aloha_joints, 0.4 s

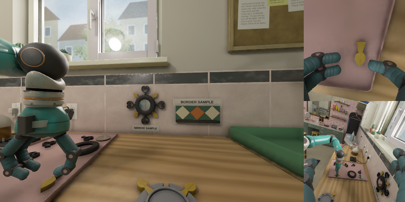R joints 80 60 15 92 130 -85 54, 426 -204 1363, 5 100 -7, 95 -2 32, 126, tips 0 -75 146, 12 74 147, -12 74 147. L joints 79 82 -59 130 -94 89 -13, 389 262 883, 3 7 -100, 17 -98 -6, 41, tips 0 30 131, 12 -29 130, -12 -28 131. Torso joints 431. Base. Head 6 0. Camera 192 10 1039, 99 11 0, 11 -99 0
[1.381, 1.424, -1.025, 2.271, -1.646, 1.546, -0.220, 0.33, 0.000, 0.030, 0.131, 0.012, -0.029, 0.130, -0.012, -0.028, 0.131, 1.397, 1.047, 0.265, 1.607, 2.265, -1.492, 0.935, 1.00, 0.000, -0.075, 0.146, 0.012, 0.074, 0.147, -0.012, 0.074, 0.147, 0.431, 0.000, 0.000, 0.000, 0.111, -0.001]

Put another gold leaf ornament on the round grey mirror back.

[1.356, 1.465, -0.997, 2.318, -1.661, 1.473, -0.207, 0.33, 0.000, 0.030, 0.131, 0.012, -0.029, 0.130, -0.012, -0.029, 0.131, 1.396, 1.047, 0.265, 1.607, 2.264, -1.491, 0.935, 1.00, 0.000, -0.075, 0.146, 0.012, 0.074, 0.147, -0.012, 0.074, 0.147, 0.431, 0.000, 0.000, 0.000, 0.111, -0.001]
